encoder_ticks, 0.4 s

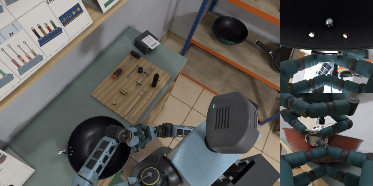R joints -15 9 -41 90 137 -45 -60, 297 132 50, 31 89 32, 91 -38 16, 0, tips 19 -7 110, 19 8 110, -19 6 110, -19 -7 112. L joints 58 74 -80 139 -82 61 32, 259 114 87, -23 -53 -82, 91 -40 0, 20, tips 19 18 109, 19 -18 108, -19 -5 107, -19 5 107. Torso joints 726. Base. Camera 105 348 1090, 32 -34 -88, -60 -80 9
1877,2147,1582,3076,3608,1540,1366,0,19,-7,110,19,8,110,-19,6,110,-19,-7,112,2709,2892,1140,3630,1116,2745,2413,20,19,18,109,19,-18,108,-19,-5,107,-19,5,107,726,0,0,2048

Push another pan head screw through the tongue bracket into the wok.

1879,2142,1578,3071,3604,1545,1365,0,19,-3,107,19,2,105,-19,4,109,-19,-5,111,2709,2892,1140,3630,1117,2745,2413,5,19,8,103,19,-2,96,-19,7,97,-19,-7,97,726,0,0,2048
